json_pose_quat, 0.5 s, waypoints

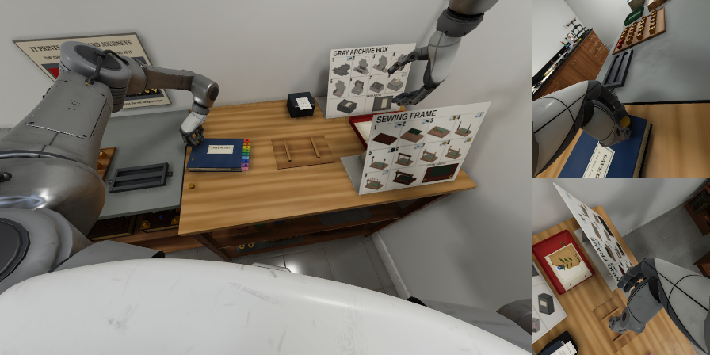R 666 -276 1235, 54 36 -76, -53 -55 -64, 60, tips 12 13 134, 25 88 135, 7 89 136, -11 89 131. L 625 403 932, 1 0 -100, 82 -58 1, 17, tips 16 -33 134, 25 -69 135, 7 -64 135, -11 -45 62. Base. Head 9 57. Camera 126 9 1512, 53 9 -84, 16 -99 0
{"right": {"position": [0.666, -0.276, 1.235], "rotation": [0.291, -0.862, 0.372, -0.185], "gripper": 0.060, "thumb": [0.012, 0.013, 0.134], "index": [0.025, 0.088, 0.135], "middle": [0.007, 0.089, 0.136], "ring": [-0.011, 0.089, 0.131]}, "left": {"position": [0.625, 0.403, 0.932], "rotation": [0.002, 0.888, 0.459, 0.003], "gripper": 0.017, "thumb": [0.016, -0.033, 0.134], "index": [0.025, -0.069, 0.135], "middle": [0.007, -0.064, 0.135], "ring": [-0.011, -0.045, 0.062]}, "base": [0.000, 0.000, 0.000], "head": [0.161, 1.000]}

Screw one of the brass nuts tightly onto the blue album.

{"right": {"position": [0.666, -0.275, 1.236], "rotation": [0.290, -0.862, 0.372, -0.186], "gripper": 0.059, "middle": [0.007, 0.088, 0.136], "ring": [-0.011, 0.088, 0.131]}, "left": {"position": [0.625, 0.404, 0.931], "rotation": [0.003, 0.963, 0.269, 0.001], "gripper": 0.003, "thumb": [0.016, -0.042, 0.132], "index": [0.025, -0.063, 0.134], "middle": [0.006, -0.061, 0.134], "ring": [-0.011, -0.046, 0.063]}}
